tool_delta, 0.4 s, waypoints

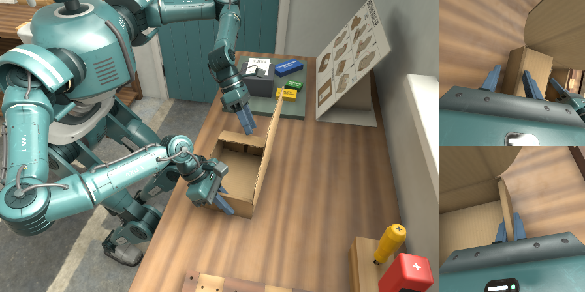R 2 656 470, 55 81 -19, -32 -1 -95, 9. L 68 599 707, 37 80 -46, -25 -39 -88, 47. Base. Camera 1430, -2 69 73, 100 4 0

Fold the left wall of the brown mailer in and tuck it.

R498495504502503499491 L486514529518510512505 B500500500
